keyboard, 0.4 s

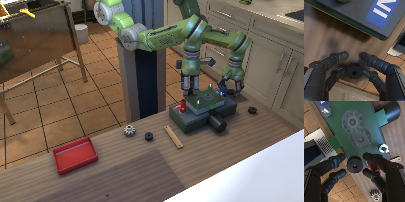R 129 554 776, 0 100 0, 3 0 -100, 33, tips 18 -25 147, 18 25 147, -18 25 147, -18 -25 147. L 343 669 906, 0 100 0, -78 0 63, 22, tips 18 19 147, 18 -19 147, -18 -21 147, -18 22 147. Base. Camera 1548, -2 61 79, 100 3 0

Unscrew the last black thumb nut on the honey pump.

R> x14 thumb -1 9 0 index 0 -6 0 middle 0 -6 0 ring 0 7 1 L> middle 0 1 -1 ring 0 -2 -1
